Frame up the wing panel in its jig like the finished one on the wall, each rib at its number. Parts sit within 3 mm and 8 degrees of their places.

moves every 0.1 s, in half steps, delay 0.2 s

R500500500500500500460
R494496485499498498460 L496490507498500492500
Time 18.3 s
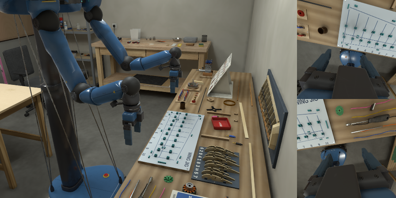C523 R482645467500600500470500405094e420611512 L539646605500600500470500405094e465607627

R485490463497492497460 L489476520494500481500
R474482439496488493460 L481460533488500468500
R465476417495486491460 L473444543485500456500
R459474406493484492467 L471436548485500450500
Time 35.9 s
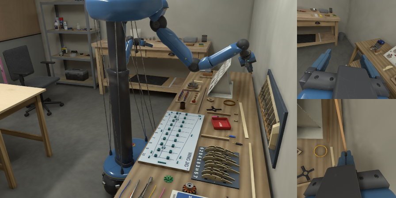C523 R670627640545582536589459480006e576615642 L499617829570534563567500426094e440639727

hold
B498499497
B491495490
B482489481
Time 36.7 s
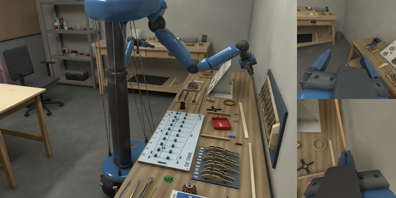C523 R666627623547582533588459475006e571616628 L505618821573535559563500422094e440640721

B461478460
B464480462
B469483467
B475486474
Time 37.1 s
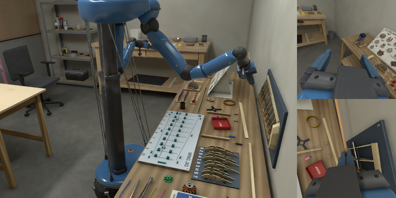C523 R648627578551581528584459464006e556616596 L513617794580534550553500415094e437640705

B483490482
B492495491
B497497495
B494494492
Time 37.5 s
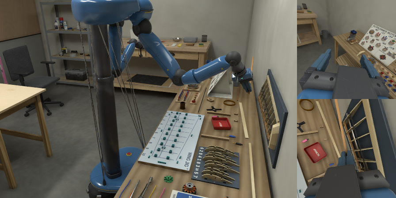C523 R634627550554581523581459457006e543616577 L517617777584534543545500411094e434640694

B487487484
B481480476
B475475470
B471472465
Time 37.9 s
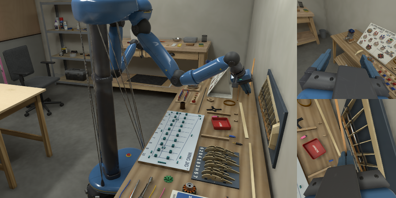C523 R631627544554582520579459455006e539616570 L521619774585535540543499410094e434640691

B469471463
B470471463
B472472464
B474475467
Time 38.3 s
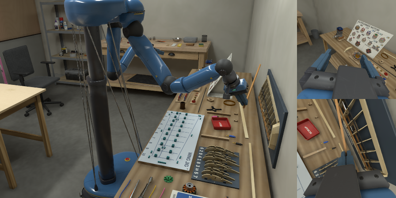C523 R608628501556581515573459446006e520616538 L527617743589534530532500405094e432640672

B478479472
B483483478
B488488484
B494494492
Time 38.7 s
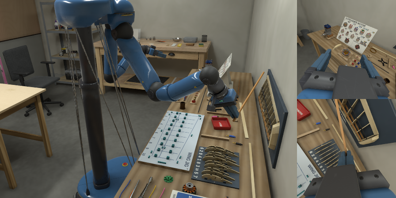C523 R590627475557581510568459440006e508616522 L530617724591534522523500403094e430640662

B498496496
B496492492
B492485484
B487477477
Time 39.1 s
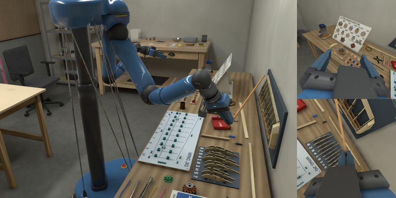C523 R583627466558581508566459437006e501616514 L531617716592534519520500402094e429640657

B483471471
B480467467
B480465465
B480465464
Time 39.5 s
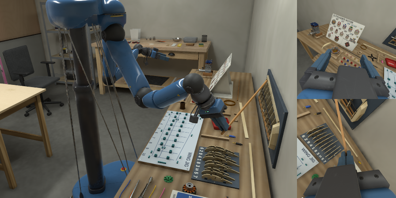C523 R567627443558581503561459432006e488616495 L535617696593534511512500401094e428640644

B480466465
B481469467
B484473471
B487478476
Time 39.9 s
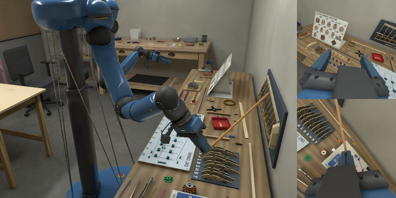C523 R545627415558581498554459427006e474616477 L538617670594534502503500400094e426640631

B491483482
B495490490
hold
hold
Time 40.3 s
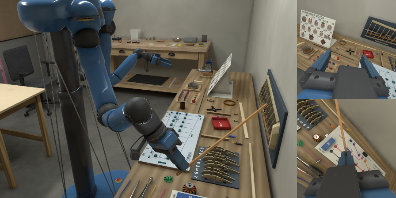C523 R525628395558581493548459423006e459616463 L537617650594534495495500400094e424640620

hold
hold
hold
hold
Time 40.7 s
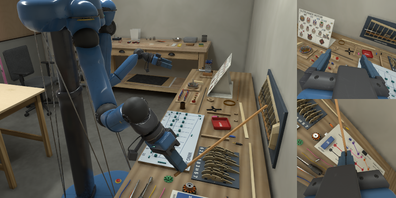C523 R525627395558581493548459423006e459616463 L538618650594534495494500400094e424640619

hold
hold
hold
hold
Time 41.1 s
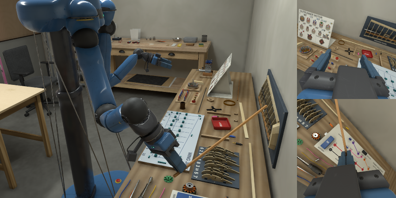C523 R524627394558581493548459423006e458616462 L537617649594534495494500400094e424640619

R496508524499496503500
R493520549499492506500
R492530574499488506500
R493536593498486508500
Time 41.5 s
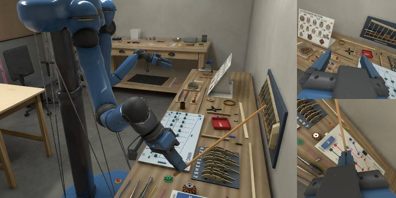C523 R524628396557582493550459423006e458617464 L538617649594534495494500400094e424640619

R491538598498484508500
R491540598498484508500
R491542598499484510500
R491542598501484509500
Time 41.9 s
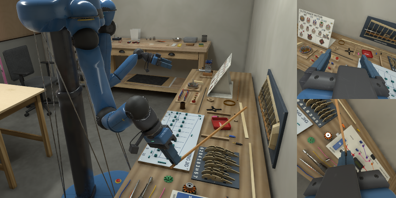C523 R522636415553585497559461430006e456626476 L538617649594534495494500400094e424640619

R490542596501484509500
R490544596500484507500
R490542596500484507500
R490542596501482509500
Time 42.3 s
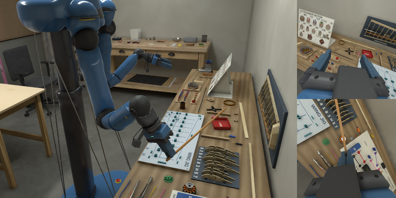C523 R520645437547588502570465438006e451634491 L538617649594534495494500400094e424640619

R490544596501482509500
R490544596502484506500
R491540598502484506500
R490540596502482506500
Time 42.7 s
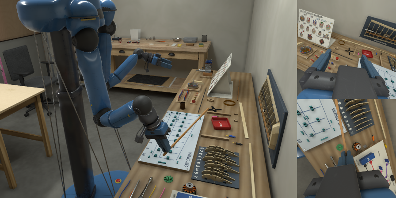C523 R517655458540591507579469448006e444639505 L538617649594534495494500400094e424640619

R491540598502482506500
R490540596502484506500
R489544595503484505500
R489550587503484505500
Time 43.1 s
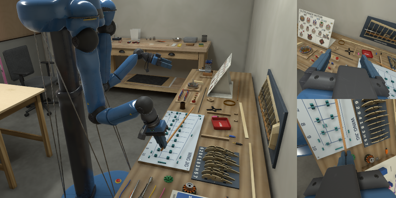C523 R515664480534593513587474458006e435641515 L538617649594534495494500400094e424640619

R493556559502488503500
R498560530
R500550512
R499536503
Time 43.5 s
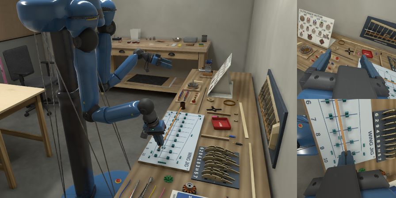C523 R513676498529594517592478468006e426641521 L538617649594534495494500400094e424640619

R500518500500500500500
hold
hold
hold
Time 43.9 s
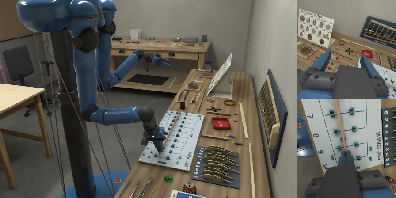C523 R513684500529594518592478468006e424641522 L538617649594534495494500400094e424640619

hold
R501498497
hold
hold
hold
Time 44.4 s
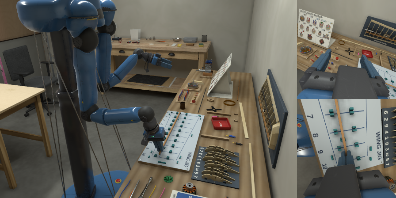C523 R513684499529594518592478468006e424641522 L538617649594534495494500400094e424640619

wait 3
R499502498504498500500
R498504497506498498500
R498508497
R499514498
R500512500
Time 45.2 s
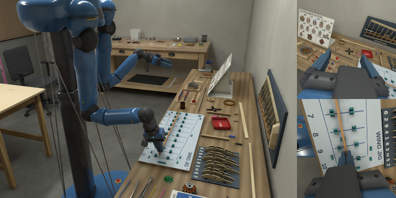C523 R513684499529594520592478469006e425641522 L538617649594534495494500400094e424640619

R500506500
R498504501
hold
R498500501
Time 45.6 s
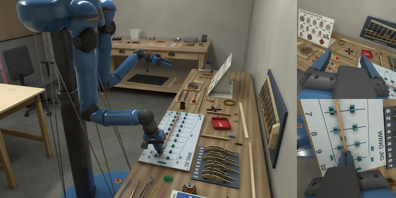C523 R513687499529593520592478468006e424641522 L538617649594534495494500400094e424640619

R497500499501500502500
R497500499505500511500
R502502499507500519500
R503504501506500517500
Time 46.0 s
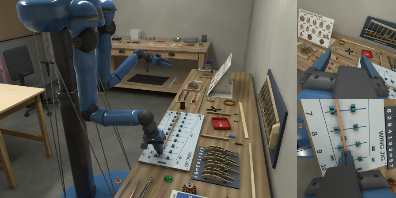C523 R512687499529594521592479468006e424641522 L538617649594534495494500400094e424640619

R503504501503500512500
R500502500502500506500
hold
hold
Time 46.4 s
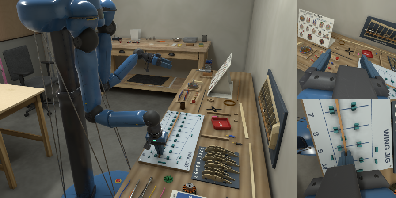C523 R513688499517595524594491468006e431641519 L538617649594534495494500400094e424640619

R500500500500500500510
R500500500500500500507
hold
hold
hold
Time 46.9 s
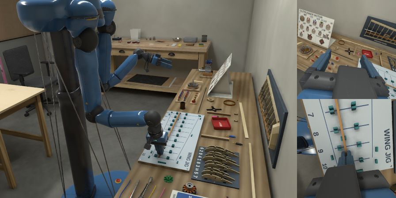C523 R513688499517596524594492468006e431641518 L538617649594534495494500400094e424640619

hold
hold
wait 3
R498480497
R497456492
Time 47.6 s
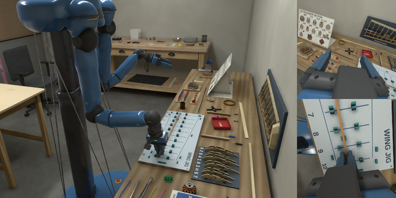C523 R513688499517595525594492468013e431641518 L538617649594534495494500400094e424640619

R501444487501506502500
R511442484499514503500
R538454481499532506500
R565470482499550510500
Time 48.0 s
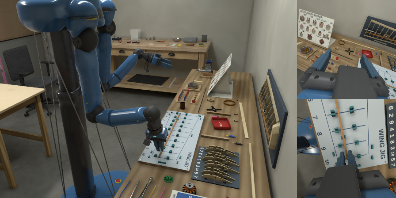C523 R512680497517596524594492466013e433641518 L538617649594534495494500400094e424640619

R581484482499560510500
R586492483498562508500
R586494483499562506500
R586492483499564503500
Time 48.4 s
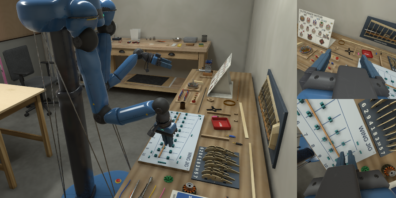C523 R525673493518597517577497436013e444640513 L538617649594534495494500400094e424640619

R584492482498564501500
R584492482498562501500
R585492481499562498500
R586492483500562496500
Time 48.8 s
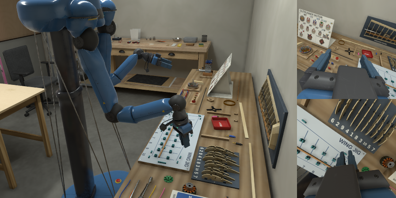C523 R547671489521598505533498406013e463634509 L538617649594534495494500400094e424640619

R586498483501562494500
R583506485503560493500
R566520489501546494500
R546532490500528496500
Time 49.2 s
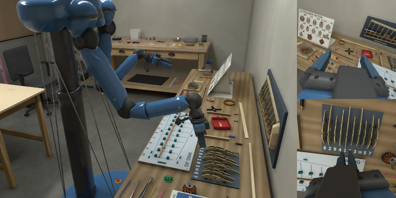C523 R564670486523597496492498400013e474629507 L538617649594534495494500400094e424640619

R525534494501512497500
R510526496
R501514497
hold
